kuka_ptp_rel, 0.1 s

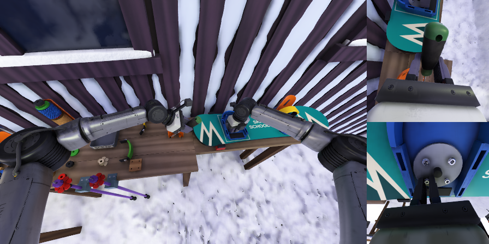R joints 76 49 -91 85 83 -78 -152, 567 -323 64, -2 2 -100, 15 -99 -2, 10. L joints 86 24 -95 93 107 -42 -31, 535 -58 184, 0 -71 -71, -100 0 0, 31. Torso joints 299. Base. Head -6 55. Camera 231 -7 657, 57 -6 -82, -11 -99 0

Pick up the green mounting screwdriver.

R: PTP_REL {A1 0.03, A2 -0.26, A3 0.04, A4 -0.41, A5 0.11, A6 -0.09, A7 -1.86}
R: GRIP(0.5)
L: PTP_REL {A1 -0.06, A2 -0.17, A3 0.01, A4 -0.16, A5 -0.07, A6 0.03, A7 0.02}
L: GRIP(0.0)
